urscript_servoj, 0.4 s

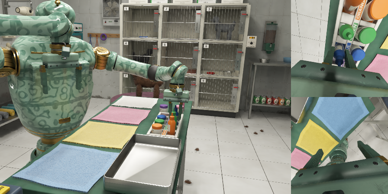R joints 133 35 -100 108 -99 110 -145, 453 -131 237, 0 0 -100, 0 -100 0, 110. L joints 77 52 -56 88 119 -126 20, 558 354 64, 1 -1 -100, -81 -58 0, 31. Torso joints 238. Base. Camera 1302 -501 430, -72 65 -24, 66 75 3
servoj([2.3219, 0.6031, -1.7395, 1.8789, -1.7324, 1.9211, -2.5232]) # right
rq_move(0) # right
servoj([1.3427, 0.9063, -0.9787, 1.5343, 2.0752, -2.2074, 0.3506]) # left
rq_move(183) # left
set_torso([0.238])
set_base([0.000, 0.000, 0.0000])

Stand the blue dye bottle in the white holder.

servoj([1.3438, 0.9069, -0.9794, 1.5357, 2.0770, -2.2084, 0.3523]) # left
rq_move(155) # left
set_base([0.000, 0.000, -0.0004])
